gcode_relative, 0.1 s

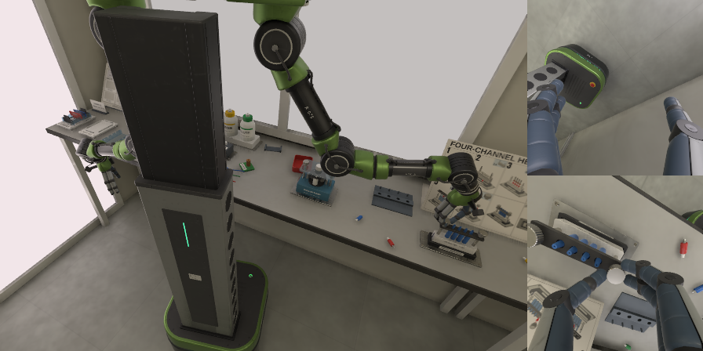R 70 -837 972, 0 0 -100, -30 95 1, 19, tips 0 -19 146, 12 16 147, -12 18 147. L 195 548 765, -4 -24 -97, 87 47 -15, 126, tips 0 75 145, 12 -74 147, -12 -74 147. Base. Camera -686 -319 1663, 77 13 -63, 19 -98 4

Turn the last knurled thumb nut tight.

T1 G91 G1 X0.2 Y0.6 Z0.1 A0.1 B0.2 C11.7 S24.7
T1 M100 (thumb) 0.0 -1.1 0.1
T1 M100 (middle) 0.0 1.5 0.0
